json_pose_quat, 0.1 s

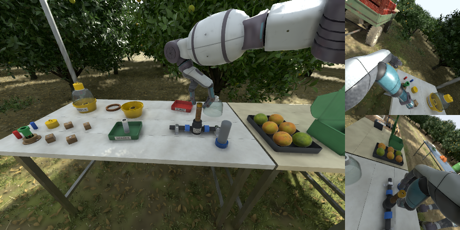R 799 -149 179, 1 0 -100, -48 -88 0, 33, tips 21 31 153, 34 85 155, 9 85 155. L 551 590 296, 88 11 -46, 20 -97 14, 119, tips 21 14 152, 30 -130 154, 6 -130 154. Base. Head -1 30. Camera 272 -3 421, 86 -2 -51, -3 -100 0
{"right": {"position": [0.799, -0.149, 0.179], "rotation": [0.001, 0.969, -0.247, 0.005], "gripper": 0.033, "thumb": [0.021, 0.031, 0.153], "index": [0.034, 0.085, 0.155], "middle": [0.009, 0.085, 0.155]}, "left": {"position": [0.551, 0.590, 0.296], "rotation": [0.009, 0.845, 0.122, 0.521], "gripper": 0.119, "thumb": [0.021, 0.014, 0.152], "index": [0.030, -0.130, 0.154], "middle": [0.006, -0.130, 0.154]}, "base": [0.000, 0.000, 0.000], "head": [-0.025, 0.530]}

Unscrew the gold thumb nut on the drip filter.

{"right": {"position": [0.799, -0.148, 0.180], "rotation": [0.001, 0.942, -0.336, 0.004], "index": [0.034, 0.084, 0.155]}, "left": {"position": [0.550, 0.591, 0.296], "rotation": [0.010, 0.844, 0.122, 0.522]}, "head": [-0.022, 0.529]}
